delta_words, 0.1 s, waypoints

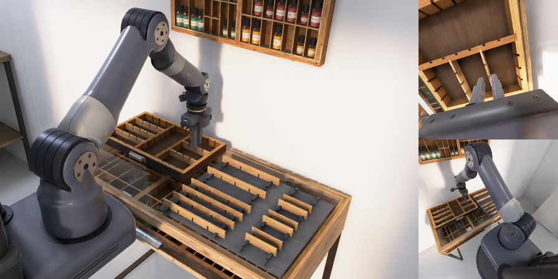R -27 728 1208, 0 100 0, 60 0 80, 17. Base. Camera 780, 1 51 86, 100 -3 0

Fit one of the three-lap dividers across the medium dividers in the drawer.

R right 2 up 9 near 38 tipaway 0 B500500499
